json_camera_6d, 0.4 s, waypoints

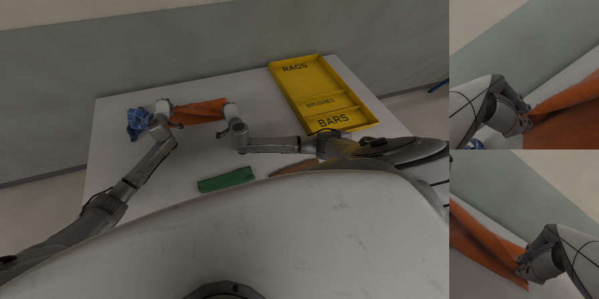R 2 -190 796, -13 -11 99, -15 -98 -13, 0, tips 17 42 135, 26 53 135, 6 51 135, -11 47 60. L -285 -213 803, -6 -12 99, 15 98 12, 0, tips 17 -40 135, 27 -52 135, 7 -52 135, -11 -47 60. Base. Camera 1461, 0 -44 -90
{"right": {"position": [0.002, -0.190, 0.796], "rotation": [-0.980, 0.163, -0.116, -0.148, -0.981, -0.126], "gripper": 0.000, "thumb": [0.017, 0.042, 0.135], "index": [0.026, 0.053, 0.135], "middle": [0.006, 0.051, 0.135], "ring": [-0.011, 0.047, 0.060]}, "left": {"position": [-0.285, -0.213, 0.803], "rotation": [0.986, -0.158, 0.046, 0.151, 0.981, 0.124], "gripper": 0.000, "thumb": [0.017, -0.040, 0.135], "index": [0.027, -0.052, 0.135], "middle": [0.007, -0.052, 0.135], "ring": [-0.011, -0.047, 0.060]}, "base": [0.000, 0.000, 0.000]}

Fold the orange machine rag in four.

{"right": {"position": [0.002, -0.189, 0.798], "rotation": [-0.980, 0.164, -0.114, -0.148, -0.980, -0.133], "gripper": 0.000, "thumb": [0.020, 0.063, 0.128], "index": [0.022, 0.043, 0.131], "middle": [0.005, 0.043, 0.130], "ring": [-0.011, 0.047, 0.060]}, "left": {"position": [-0.285, -0.213, 0.803], "rotation": [0.987, -0.157, 0.046, 0.150, 0.980, 0.129], "gripper": 0.000, "thumb": [0.019, -0.060, 0.127], "index": [0.023, -0.043, 0.131], "middle": [0.006, -0.043, 0.131], "ring": [-0.011, -0.047, 0.060]}, "base": [0.000, 0.000, 0.000]}
